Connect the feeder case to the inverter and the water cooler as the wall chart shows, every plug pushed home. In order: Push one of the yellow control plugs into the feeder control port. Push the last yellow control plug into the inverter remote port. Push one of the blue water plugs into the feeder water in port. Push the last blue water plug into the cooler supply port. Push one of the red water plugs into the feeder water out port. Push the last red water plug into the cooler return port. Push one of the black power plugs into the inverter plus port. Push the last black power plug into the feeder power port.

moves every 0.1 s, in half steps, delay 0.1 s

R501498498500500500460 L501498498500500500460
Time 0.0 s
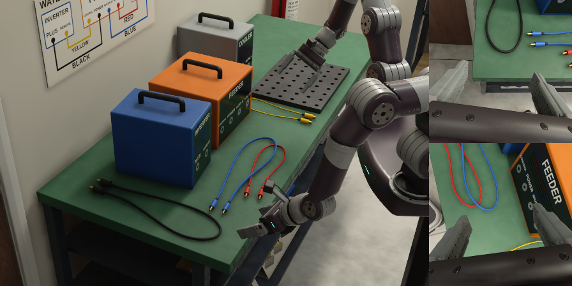C534 R565734687439573471425458551094e611632670 L524758534439565545558499581094e583655515

R503502486501494498460 L506498500498506499460
R504506467504486495460 L511500504497514497460
R505512446505478491470 L519500507494524493470
R506516432507470488500 L525500507493532491500
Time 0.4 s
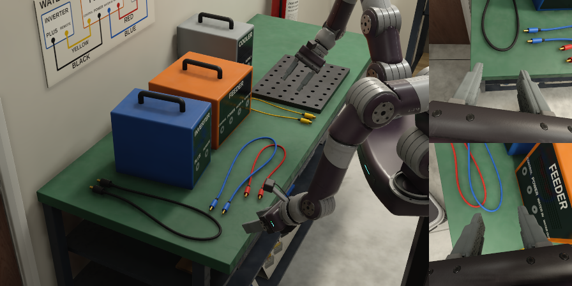C534 R565736681444576467419459543031e609631668 L526758535445568548566500575031e582654514

R507518424507466488500 L527498508491536490500
R507518424507466488500 L529498509490538492500
R507518424509464488500 L530498511490538492500
R509518424509464488500 L529500509490538492500
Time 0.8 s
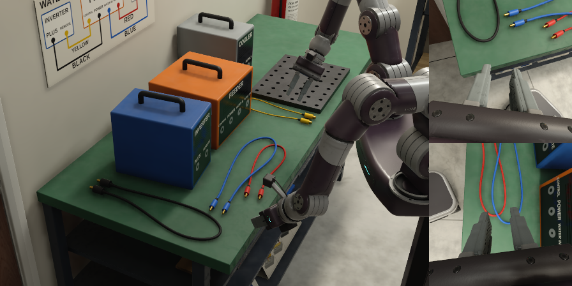C534 R566740665461583460408465519031e603629663 L532758537463574555583500556031e580651513

R508518426508464490500 L529500509489538494500
R508518426507464492500 L529498509489538494500
R508516428505464491500 L529498509489538494500
R508516428505464491500 L530496507489538496500
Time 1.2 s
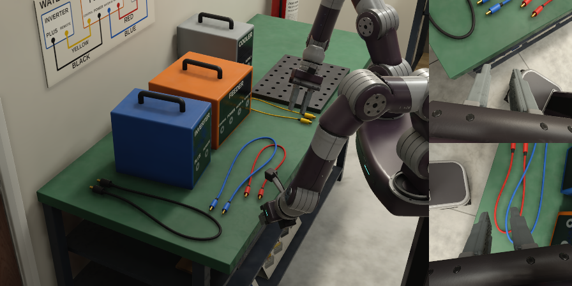C534 R567745648480587456404473489031e596629657 L538758539484581557596500528031e577649514

R509516429505464491500 L530498507490538498500
R509516431505464493500 L530496507492540499500
R508516433505464493500 L530496507492540499500
R509516431503462493500 L530496507492538499500
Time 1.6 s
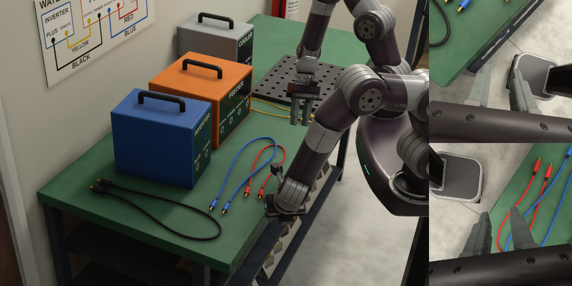C534 R568748636495590456408478466031e588630649 L543757540498584554600500504031e576647516

R509514431503464493500 L529498509494538500500
R508514433503464493500 L530498507494538500500
R507514434501464492500 L528496506496538500500
R507514434499464491500 L528496506496540500500
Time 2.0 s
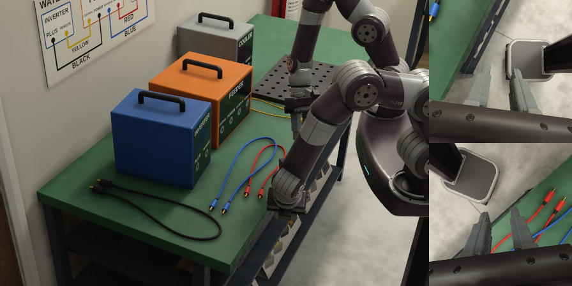C534 R569752621512591459420485442031e579632639 L549757542512587548597500476031e575646519

R507514436499464491500 L528496506497540501500
R507514436501464492500 L528496506497540501500
R507514436502464490500 L528496506498540499500
R507514436500464489500 L528496506498538499500
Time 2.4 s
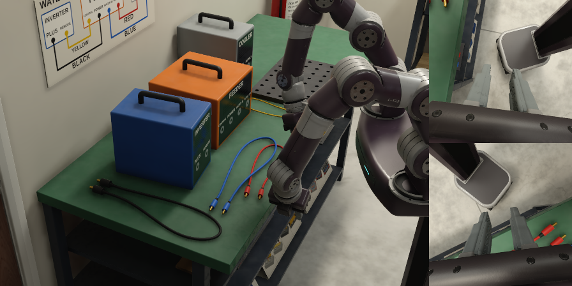C534 R570755608528590466437491423031e572636626 L554757543524588541586500449031e574645523

R506514438500464489500 L528496504500538500500
R508512439500466487500 L530494507503538499500
R506512438502466488500 L530494507503540499500
R505514440502466488500 L528496506501540498500
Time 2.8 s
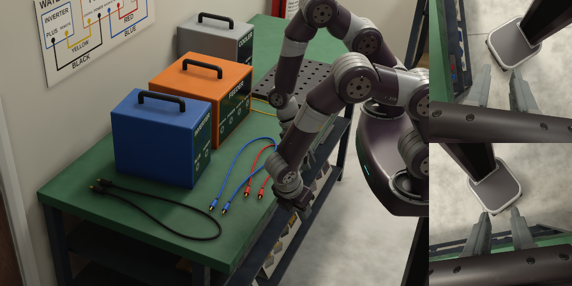C534 R571759593545586479461498408031e567642612 L560756544536587532566500425031e574645526

R504512448502470490500 L526496503501538496500
R504508461501476492500e492516469 L526496505501538496500e484496520
R503504475500486496500e495518473 L528494506501540496500e481492523
R502502490e496510488 L528494506501540496500e485496524
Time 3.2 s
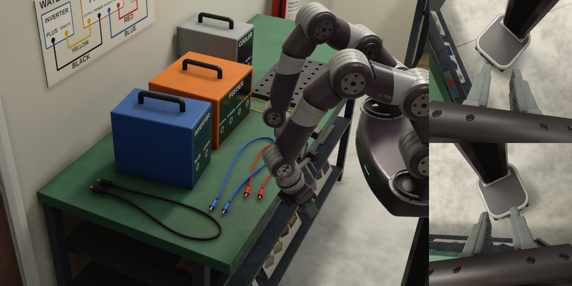C534 R572760586552584487475500403031e565647602 L564755545545586523545500411031e572644531

Re496504499 L528494506502538494500e486498525
L526496505502538494500
R502498501500500500500 L524496505502534494500
L518496503501526496500
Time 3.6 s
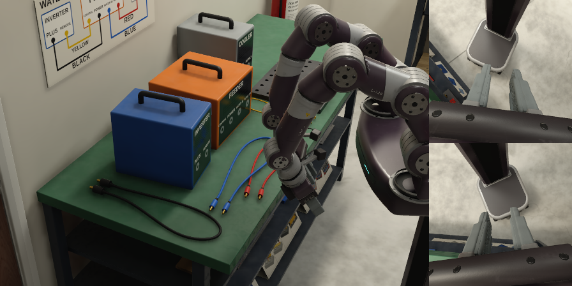C534 R572760586553584487475500403031e565647601 L569755546553584511520500402031e570644536

L512496502501516498500
hold
hold
hold
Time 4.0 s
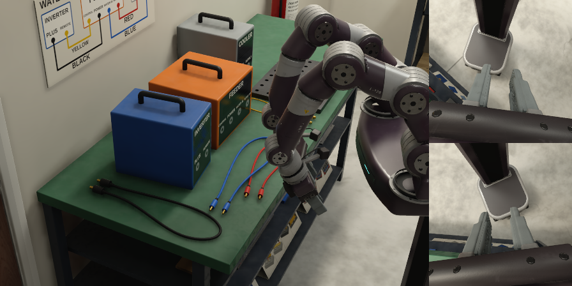C534 R572760586553584487475500403031e565647601 L571754546554584507513500401031e571644537

hold
hold
L504498500
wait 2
R502498501
B500497499
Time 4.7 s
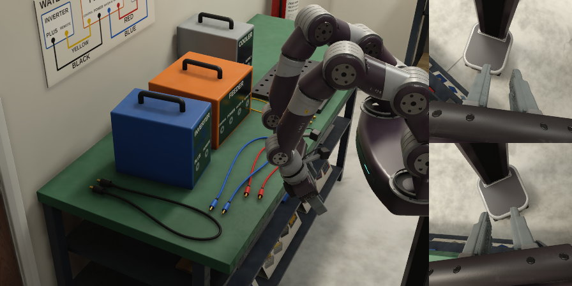C534 R572760586553584487475500403031e565647601 L571754546554584507513500401031e571644537

B502491495
R503498503 B504482489
B505472483
B506462478
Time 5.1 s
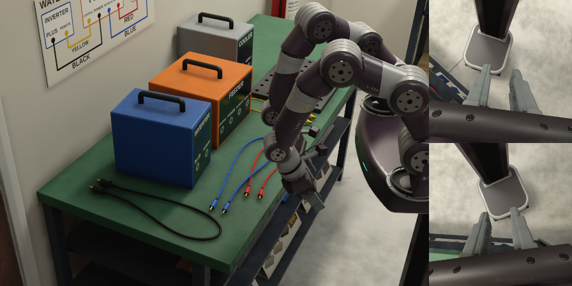C534 R571760594552584486473501404031e564647611 L569754554554584506510500401031e569644546

B508454473
B509447469
L502498501 B510441465
B510437463
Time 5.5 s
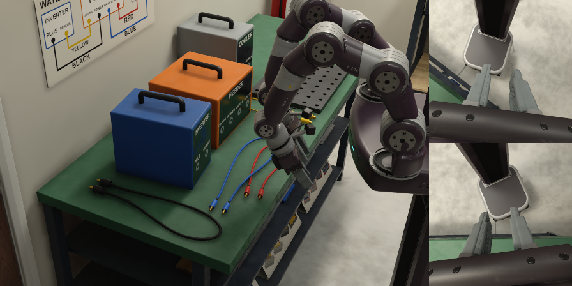C534 R570760626551584480463500407031e565647638 L564754587555584500500500400031e564644574

B511432460
B511429458
B511429458
B511428458
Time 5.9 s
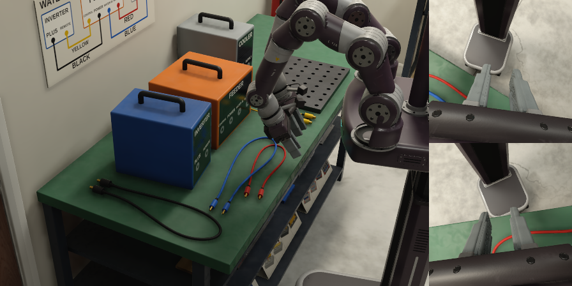C534 R573760659548584475453500412031e570647676 L563754621554584494489500401031e561644612

B511432460
B510435462
B510439464
B509444467
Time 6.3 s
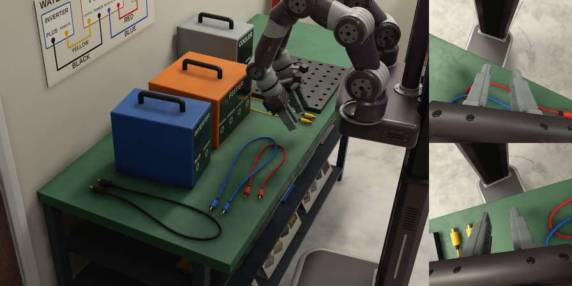C534 R580760694545584470444500417031e578646711 L565754657553584488478500402031e562644648

B508451471
B507458476
B506467481
B504477486
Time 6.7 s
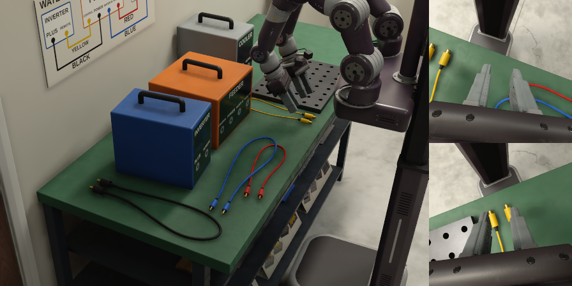C534 R587760718543584466437500422031e586646733 L570754682552584484471500404031e565644672

B502486492
hold
hold
hold
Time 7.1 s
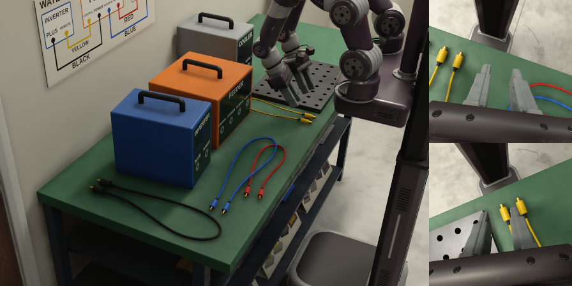C534 R588760720542584466437500422031e588647737 L570754685552584484470500405031e566644676

hold
hold
hold
hold
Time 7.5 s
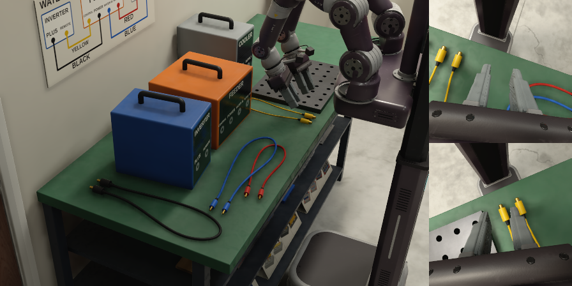C534 R588760720542584466437500422031e588647737 L570754685552584484470500405031e566644676

hold
R503526497
R504552495500498500500
R504564495
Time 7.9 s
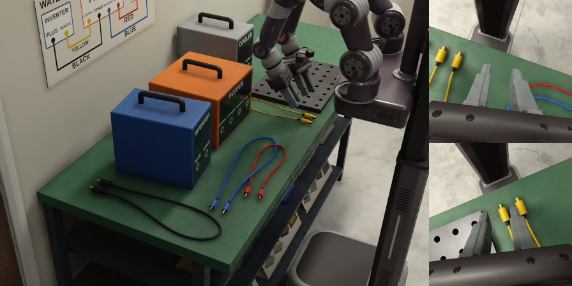C534 R588767720543584466438501422031e585651737 L570754684552584484470500405031e566644676

R504564495499498502500
R504562495499498502500
R507558494
R509548493501498503500
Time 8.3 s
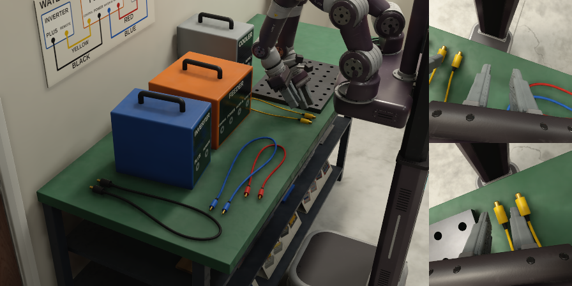C534 R589779719543583466438500421031e579663736 L570754684552584484470500405031e566644676

R511538493
R508526495
R505516498500500500500
R503510499
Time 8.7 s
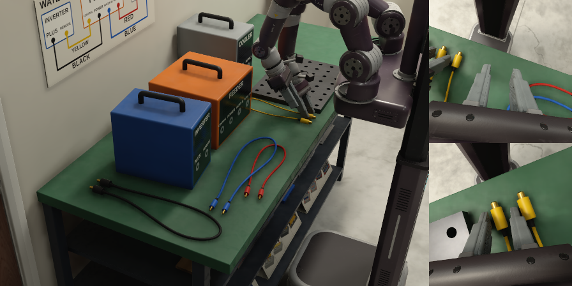C534 R590785718543584467439500421031e577668735 L570754684552584484470500405031e566644676

R503508499
hold
hold
hold
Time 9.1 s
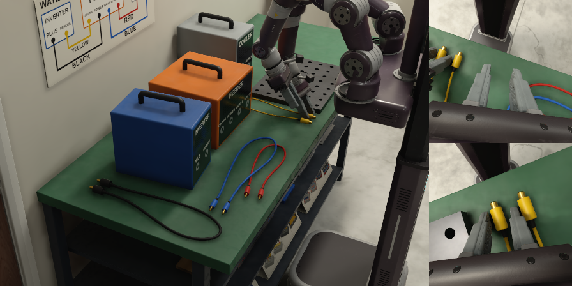C534 R590786718543584467439500421030e577669736 L570754684552584484470500405031e566644676

R503506499502500501469
hold
hold
hold
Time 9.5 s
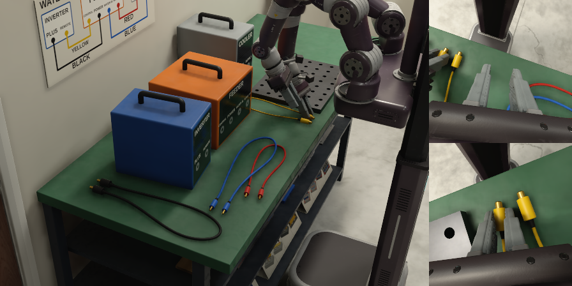C534 R590786718543584467439500420016e577668735 L570754684552584484470500405031e566644676

R502492501
R499472502500500500500
R496444505 L505504510
R495424509 L508514531
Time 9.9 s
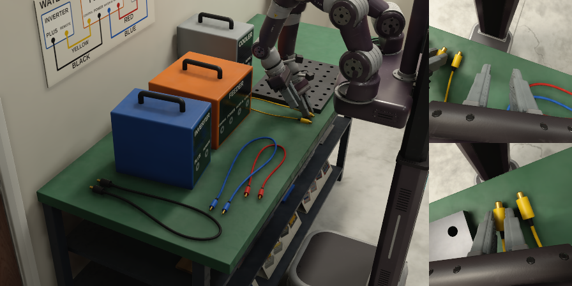C534 R589780718543584467439499421016e579663736 L570755685552584484470500405031e566644677

R505428527e519460505 L510526553500498500500e490524543
R525446552 L510536572
R543462574 L510542583500496500500
R553474582 L513544586
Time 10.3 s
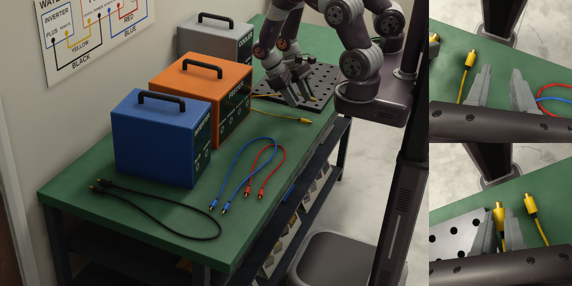C534 R593768727542584466439499421016e585652743 L572762698553583483471499404031e565651687

R551480575 L514538578502496501500
R541486556503500497500 L510528559
R526490533 L506518536
R512494513 L503508514
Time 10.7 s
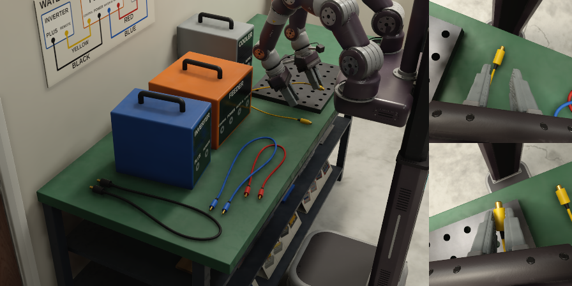C534 R601765740543584466439500421016e591649753 L574768712553583484472499404031e566659695

hold
R501498498500500500500
hold
hold
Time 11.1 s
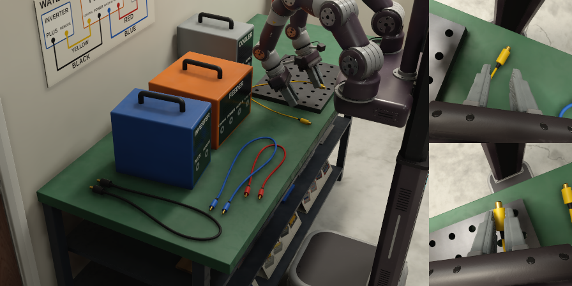C534 R601765740543584467439500421016e591649753 L574768712553584485473500404031e566659695

L518520492500510500500
L533542485501520503500
L541554481501524503500
L536550484502520501500
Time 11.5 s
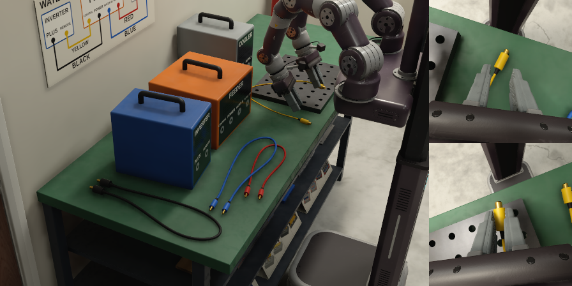C534 R601765740543584467439500421016e591649753 L580777709550584478460500408031e568664699

L529544485500514500500
L521536489
L512526492
L506516496
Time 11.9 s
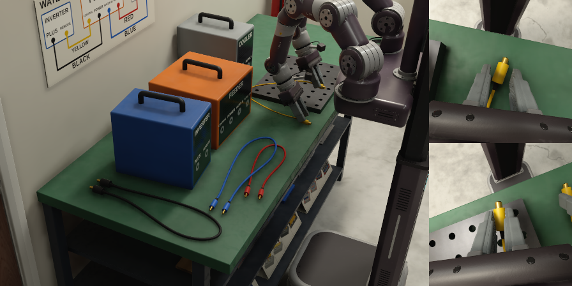C534 R601765740543584467439500421016e591649753 L583784708549584476456500410031e570670702

L503510497
L503508499
hold
hold
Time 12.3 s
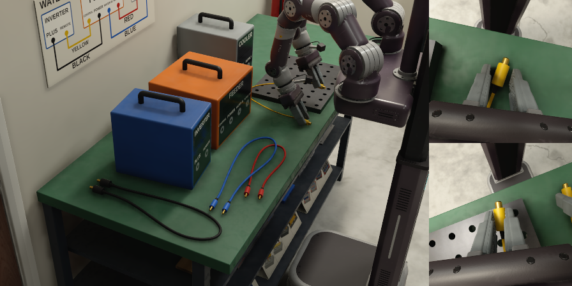C534 R601765740543584467439500421016e591649753 L584786707549584476456500410031e569672702

hold
L501500498500502500469
hold
hold
hold
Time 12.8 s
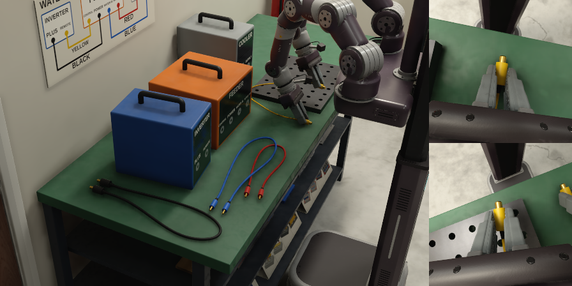C534 R601765740543584467439500421016e591649753 L584786708549584476456500410016e569672703

L501496498
R497492501504508501500 L498476499
R492484504510516502500 L495454502502498501500
R490476505515522501500 L489430502500492504500
R487470506516526502500 L482422502498484506500
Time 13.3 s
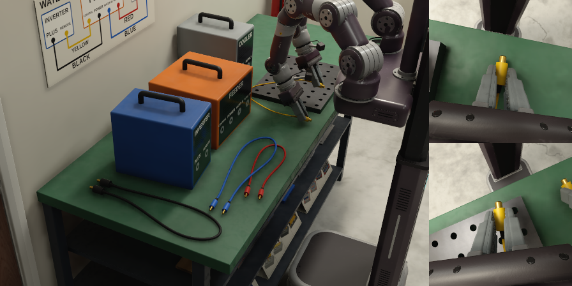C534 R600763741540586467433503426016e593645753 L583779708548584477457500410016e570664700

R486468508516528502500 L481436499497476507500
R484470509516530502500 L482456497496468511500
R484470509516530502500 L482472496497464514500
R484470509516532502500 L482480496497464514500
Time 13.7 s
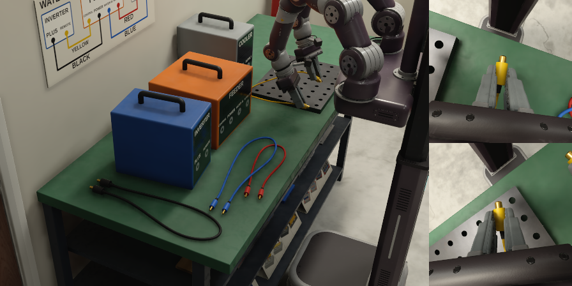C534 R597757743532590470419510442016e599638751 L578767708546588485475496403016e571653693

R485470507516532502500 L485482494498464512500
R486470508516532502500 L485482494498462512500
R485472507516530504500 L485482494498462512500
R484472509514532503500 L483482494498462512500
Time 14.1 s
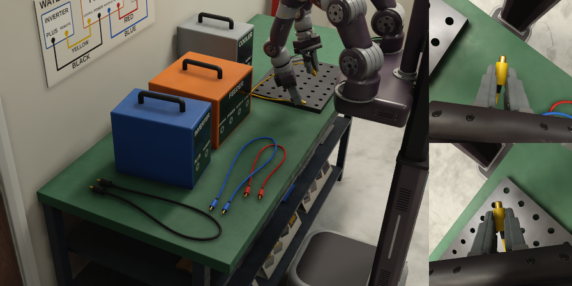C534 R593750745523594475407515467016e605632749 L574763707540592496506493400016e571647688

R484472509513532505500 L482482496498462512500
R486474510513532505500 L482482496498462510500
R486476510513532505500 L483480494498462510500
R484476509511534504500 L483480494498462510500
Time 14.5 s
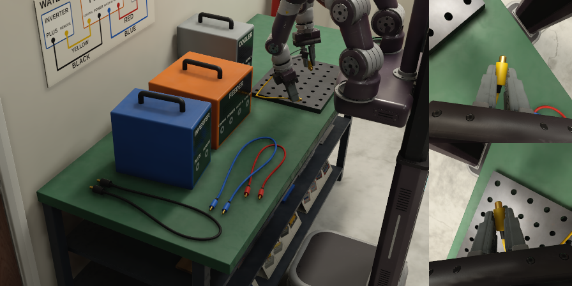C534 R589745748515597480401514491016e610627747 L570760706532594505534494406016e573642683

R484476509511534506500 L485482494499462508500
R484478509511532506500 L485482494499462508500
R486480508509532505500 L483482494499462508500
R486480508509534505500 L482482496501462509500
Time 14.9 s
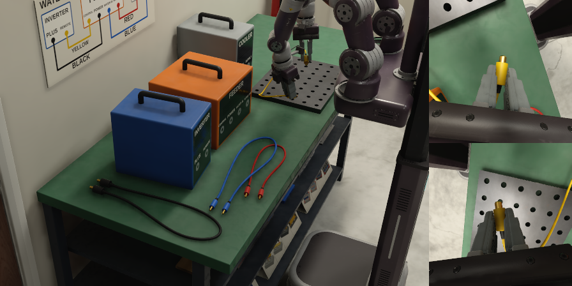C534 R586741749508598484401510513016e614624745 L567757706525596512556496417016e575637678

R484482509508534507500 L483482494502462507500
R484482509508534507500 L483480494502462507500
R484484509508534507500 L483480494502462507500
R486486510507530509500 L485482494500464504500
